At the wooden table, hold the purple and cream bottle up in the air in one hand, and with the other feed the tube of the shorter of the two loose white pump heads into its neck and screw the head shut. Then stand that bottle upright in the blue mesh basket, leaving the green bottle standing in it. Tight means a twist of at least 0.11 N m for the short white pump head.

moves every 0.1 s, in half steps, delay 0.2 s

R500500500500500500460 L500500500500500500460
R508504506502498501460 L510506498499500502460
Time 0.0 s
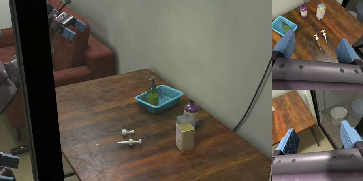C526 R408699521596528506507497400094e293726488 L435662719585546473467506406094e378709782

R522512514504492502460 L523516497500498506460
R546524530506486502500 L545534491500496511500
R567532548510478502472 L565554484500492515460
R581538560512472503500 L575570477500492520460
R585538566514470504500e582432469 L574576473500490522500
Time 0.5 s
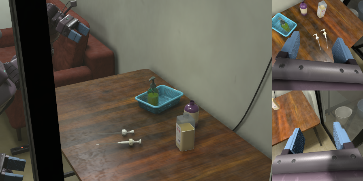C526 R415702525595529514514501401059e297724486 L441666718582551474468504405067e379708782

R574532561511474505500e578418474 L561572473500492520500
R555524549507480503500e563422485 L543560479500494515500
R542516539506484500500e553438492 L529546482500494511500
R535512536506486500500e554462496 L522542483501494509500
R539518536507486503500e556502495 L527548481502494512500
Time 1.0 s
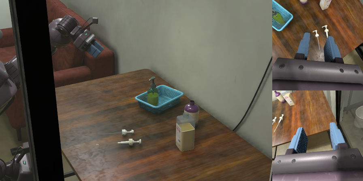C526 R434710541588529538536511407052e319704480 L457684711574564481476499403035e382701781

R544516540507484503500e566544502 L527552481500494511500
R543514546507484503500e573572507 L524554480500494511500
R543512553507482503500e577574513 L524554480500494511500
R552518563508478506500e589570520 L530572476502492516500
R563518576510474506500 L534592471500490520500
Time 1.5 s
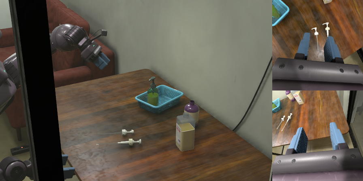C526 R445714552581528552548518414052e336715480 L464698706568572485481497402035e387696780

R568514591513470505500 L532604470500490520500
R568514598513470505500 L529608471502490520500
R565510599512470507500 L527610472502488520500
R560506599512470507500 L523610475502488520500
R555502601512470507500 L522612483502488520500
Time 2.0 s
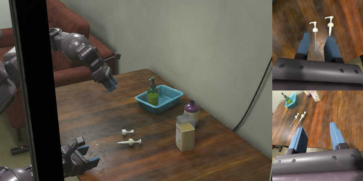C526 R462718574563526573567529432052e365732492 L472724698555583492492496400035e399687775

R554500603512470507500 L521614487504488521500
R552496604512470507500 L519612491504486521500
R547492606512470507500 L518606494503488519500
R542490607510470508500 L514586497502490516500
R541488608510472508500 L509562499502492512500
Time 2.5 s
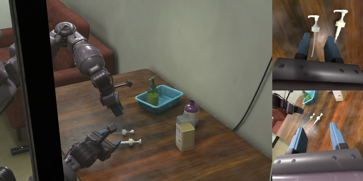C526 R476717601538521590581540456052e391740514 L478753695539592501504499400035e416677762

R538484607510472508500 L504534500
R533484603510472508500
R526484583508476506500
R517488559505484504500
R509494530504492502500
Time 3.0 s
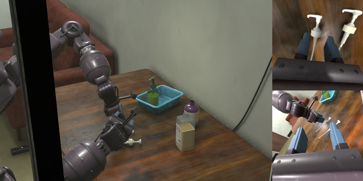C526 R485713628513515598586549482052e409737540 L479762695534594503508500400035e422675756

R504498512502498501500
L501500498
L501500498
hold
hold
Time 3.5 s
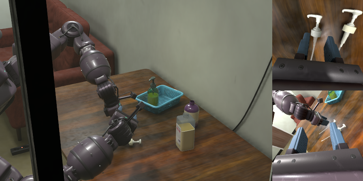C526 R486713632509513599586550485052e412736545 L479762695534594503508500400035e422675756

hold
R501500498
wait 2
L494508500
L485520500e500508500
L476536501e505510498
L473546502499498502500e509508493
L478546500
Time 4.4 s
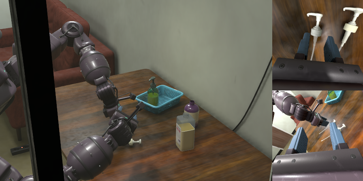C526 R486713632509513599586550485052e412736545 L477765695534594503508500400035e422676756

L487540499
L494532500
R501500498 L497522501
L500512500
R500500500 L502506501
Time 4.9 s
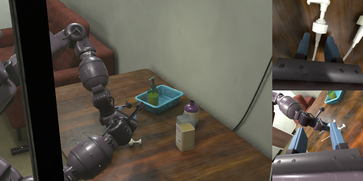C526 R486712632509513599586549485052e412736544 L473775695534594503509500400035e425676753

hold
hold
hold
L500502500500500500465
hold
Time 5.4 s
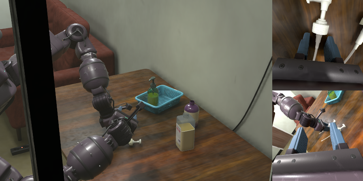C526 R486712632509513599586549485052e412736544 L473776695534594503509500400035e426676752

hold
hold
hold
hold
hold
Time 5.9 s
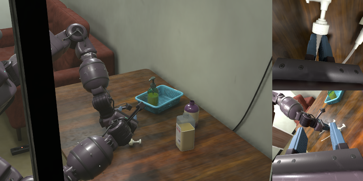C526 R486713632509513599586550485052e412736544 L473776695534594502509500400010e426677752

hold
L501492503
L501480503
L502464496501504498500
L501454492502510494500
L506454485502520490500
L510458480504528486500
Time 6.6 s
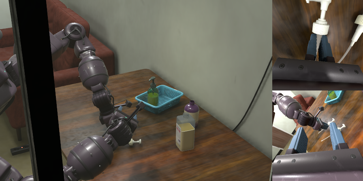C526 R486712632509513599586549485052e412736544 L473771695534594502507500400009e424676754

L510462476504532484500
L511464474503534482500
R500500500 L511464474504536480500
L511464474506534481500
L511464474508534480500
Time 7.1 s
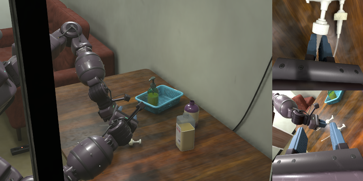C526 R486712632509513599586550485052e412736544 L476760689548587493477505403009e419676759

L511464474509532478500
L511466474509532478500
L511466474509532478500
L513464475509532478500
L513464473510530476500
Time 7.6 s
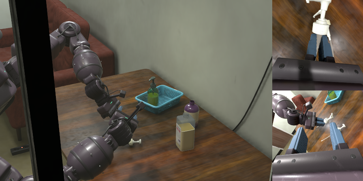C526 R486712631509513599586550485052e412736544 L479751682561578484452519414009e418676760

L512464472513528475500
L512464472513528475500
L513464475513528475500
L513466475513526473500
L512466472516524472500
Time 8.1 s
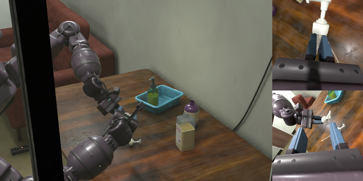C526 R486713632509513599586550485052e412736544 L482741675571566474438540432009e418676760

L512464472516524472500
L513464473516524472500
L513464473516524472500
L513466473517522470500
L513466473517520470500
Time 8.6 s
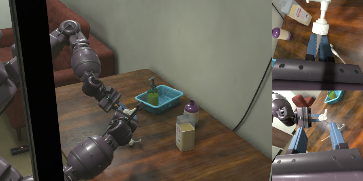C526 R486712632509513599586549485052e412736544 L485732668579551466439564454009e419674758

L513466475517518470500
L512464472519518469500e509496489
L513464473519516469500e509496489
L513466473518516468500e510494487
L513468475517514470500e509492484
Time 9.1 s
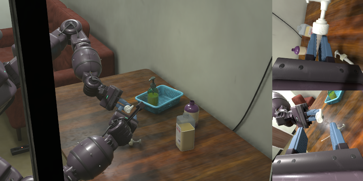C526 R486713632509513599586550485052e412737544 L488724662584536459451583474009e422672756

L509470478516512472500e508494486
L509480484510508480500
L506490492506504490500
L502496496
L500498500501500498500
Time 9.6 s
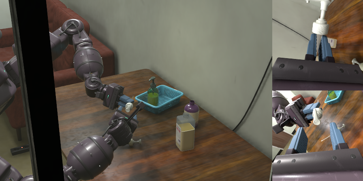C526 R486713632509513599586550485052e412736545 L491717656586522454470595489009e424671752

hold
hold
R501500509
R502498520498502499500 L500500500
R506498537499504497500
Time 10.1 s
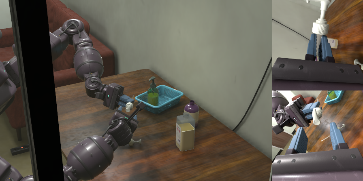C526 R486713632509513599586550485052e412736545 L491716656586521454471595490009e425671752

R508498549499504497500
R507502555
R508502553500502500500
R507506546
R503506538
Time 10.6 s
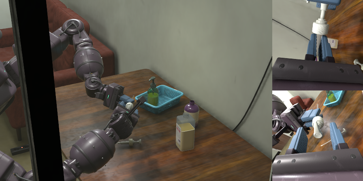C526 R488712643512514598586548483052e414735550 L491716656586521454471595490009e425671752

R502504527
R502502516
R501500507
hold
R500500500
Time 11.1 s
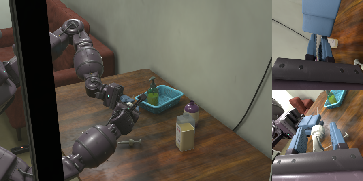C526 R489713650512514598586548483052e416734557 L491716656586521454471595490009e424671752

R500500500500500500460
R500500500500500500460
R500500500500500500460
hold
R500500500500500500460
R500500500500500500469
hold
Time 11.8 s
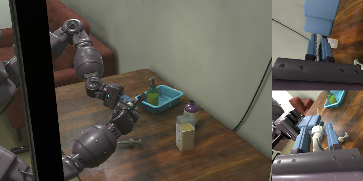C526 R489714650512514598586548482029e416734557 L491716656586521454471595490009e424671752

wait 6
R499498502
hold
hold
L501502498500500500521
hold
hold
hold
hold
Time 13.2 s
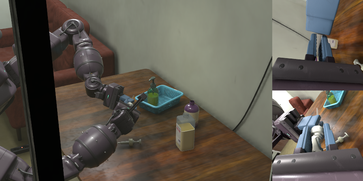C526 R489713651512514598586548482028e416734557 L491716656586521454471595490017e424671752

hold
L494498504500500500540
L484494508500500500540
L471496523499498502540
L463500537495498502536
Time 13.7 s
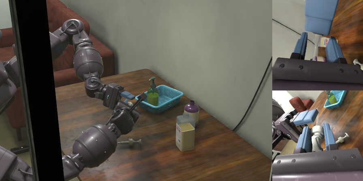C526 R489713651512514598586548483028e416734557 L490716657586521454471595490051e424671752

L470512557487496505500
L487530573476492510500
L505546582470490514500
L518552588468488515500
R497500501498500499500 L524550593465488516500
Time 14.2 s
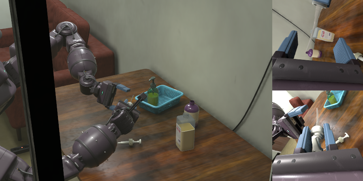C526 R489713651512514598586548482028e416734557 L485721672587520456466590474094e411680766

R496500500 L529548592465488516500
R488500502493500495500 L534544590466488514500
R476500505484500491500 L544538588464488513500e470530520
R464496509476500485500 L553530585464490513500
R455490509468500482500 L562522580464490513500
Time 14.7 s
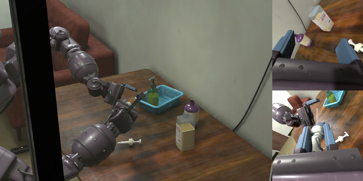C526 R487713651513517598587546481028e416734556 L492732693589519459460574447094e402687773

R453486509465498481500 L573512570464488513500
R456480506465498481500 L584500559464488513500
R463476500468496484500 L585490546466490514500
R472472495469496485500 L580484531469490511500
R479468493472496488500 L574480520472490510500
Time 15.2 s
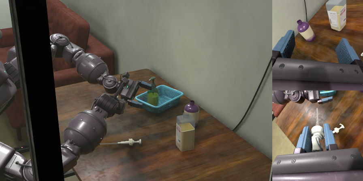C526 R476710653517542589593524471028e418722548 L511735711591517461458548423094e401696775

R487468490474494489500 L571478512475492509500
R491470490476494490500 L567480511475492507500
R496470488476494490500 L566482508477492508500
R500466485474494489500 L570490510475492509500e541532474
R503460482472492488500 L574496514471492507500e543544470
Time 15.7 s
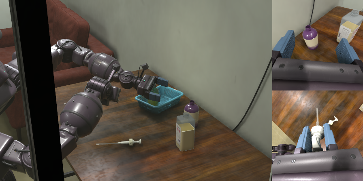C526 R472702651519560578596507471028e420707546 L529731716592515464461524411094e410701770

R504464484473492491500 L563510515473492508500e538546471
R505476487479494493500 L546516515480494507500e527536477
R503484493487496495500 L524514510488496504500e514524486
R502492496 L508510506
hold
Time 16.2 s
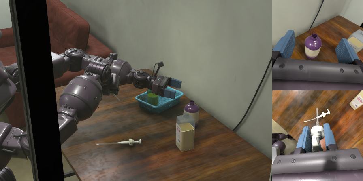C526 R472694647520574564597493477028e421692548 L545732719593514466466501406094e421712762

L500498500500500500500
hold
R501496498497500501500 L503504499
R505492493492498499500 L512516496
R509480489483496495500 L525528493
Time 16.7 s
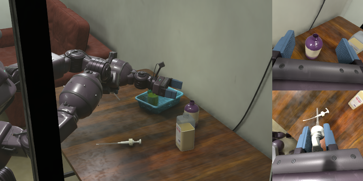C526 R473694647520574564597492478028e421691548 L545733719593514466466500406094e421712762

R512468481473492493500 L538542488
R516460476466488492500 L544554484
R521458472464486492500 L546560483
R523458471464486492500 L543558485
R522458473464486493500 L536550487
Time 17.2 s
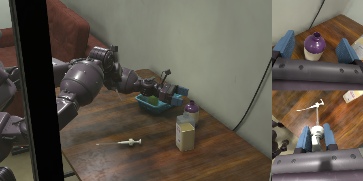C526 R476687642520585548598484487028e422682552 L554743716593514466466500406094e427721755

R522458473463486495500 L528540490
R523458471463484495500 L523530492
R522462473468486498500 L516522494
R517470479474488500500 L508514497
R512482488481492499500 L504508500
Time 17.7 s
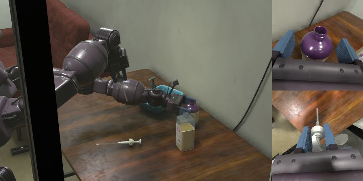C526 R482676635520596522597478507028e420666563 L562753713593514466466500406094e434733743

R507490494
hold
R501500498 L501500498
L500500500500500500460
L500500500500500500460
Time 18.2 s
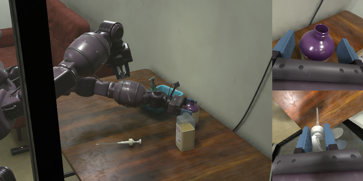C526 R484672632520597512597478514028e419661570 L563755713593514466466500406094e435735740

L498500499500500500460
L500500500500500500460
L500500500500500500460
L500500500500500500490
L500500500500500500490
L500500500500500500490
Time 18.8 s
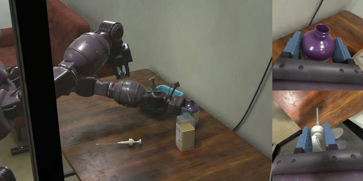C526 R484672632520597512597478514028e419661569 L563755713593514466466500406069e435735741

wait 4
L500490500
L498480499
L489464489
L476454475501500498500
L453454452502502496500
L436460434504502495500
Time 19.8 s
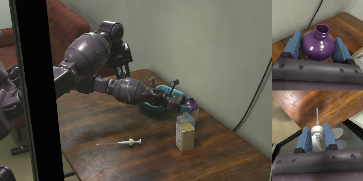C526 R484672632520597512597478514028e419661569 L562750711593514466466500406068e435731743

L425466425505502493500
L421464424503504493500e472474536
L418468422503504493500
L418466422503504493500
L418466420505502493500
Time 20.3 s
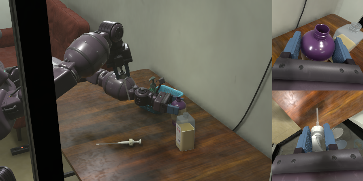C526 R484672632520597512597478514028e419661569 L543741694593511465465505407068e428721754

L420466421505502493500
L420466421503502493500
L421468419503504493500
L424466416503504493500
L427464415503502493500
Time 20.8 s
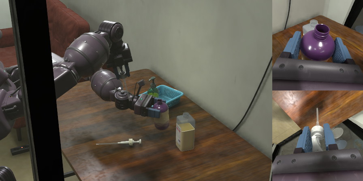C526 R484672632520597512597478514028e419661569 L520732672593507464463511408068e426714758

L430464412503502493500
L436462410505502493500
L441462408505502493500
L446462410503502493500
L460468425
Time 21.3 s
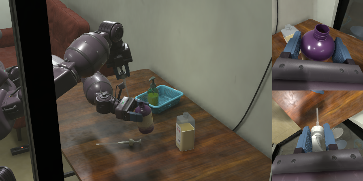C526 R484672632520597512597478514028e419661569 L503724652593503463463516409068e431718753

L475476446502502496500
L486486470
hold
hold
hold
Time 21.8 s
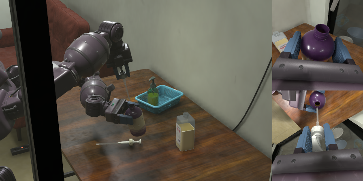C526 R484672632520597512597478514028e419661569 L495718638592501462462519409068e439725741

hold
hold
hold
hold
R501504503499500502500
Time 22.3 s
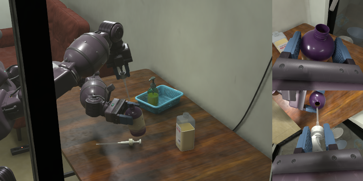C526 R484672632520597512597478514028e419661569 L495718638592501461462519409068e439725741

R502510505 L501498503
R504518510
R507524509
R507532509
R507538509
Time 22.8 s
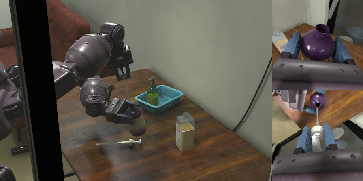C526 R485675633519597512597479514028e419662570 L496718638592501461462519409068e439725741

R508548512
R510558513
R512566514
R512568512
R509558510
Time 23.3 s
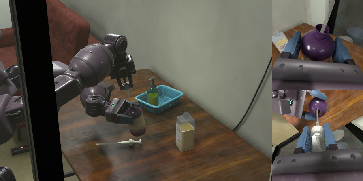C526 R487687636519597512597479514028e421668571 L496718638592501461462519409068e439725741

R506546507
R505526504
R502514501
hold
hold
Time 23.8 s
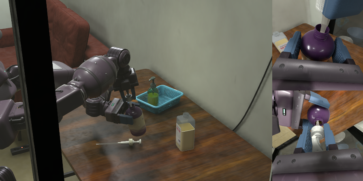C526 R489699638519597512597479514028e423675571 L496718638592501461462519409068e439725741

hold
hold
hold
hold
hold
